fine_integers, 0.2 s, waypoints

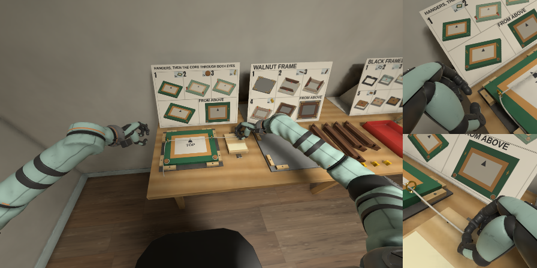R 541 -219 21, -12 48 -87, 97 25 0, 0, tips 15 32 91, 16 43 93, 5 37 59. L 485 167 115, 11 -40 -91, -98 9 -16, 8, tips 15 -25 90, 15 -54 91, 5 -37 62. Base. Head -5 42. Camera 135 -7 519, 66 -6 -75, -9 -100 1
54110,-21940,2074,-16479,-21336,-4445,0,1464,3248,9138,1579,4304,9251,548,3654,5911,48502,16737,11494,19239,-21771,5654,752,1479,-2509,9045,1509,-5383,9143,477,-3659,6222,0,0,0,-872,7316

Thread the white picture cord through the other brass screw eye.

54083,-21918,2097,-16475,-21337,-4450,0,1414,3098,9038,1529,4554,9101,542,3651,5895,48504,16728,11485,19250,-21766,5641,810,1452,-2485,9037,1470,-5360,9150,471,-3660,6179,0,1,1,-866,7311
